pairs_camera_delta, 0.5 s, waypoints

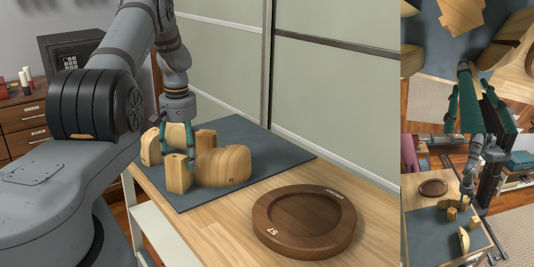R -53 75 1036, 4 90 44, 100 -7 4, 75. Base. Camera 612, -5 -90 -44

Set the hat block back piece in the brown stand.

position x=+0 y=+0 z=+0 grip=-21
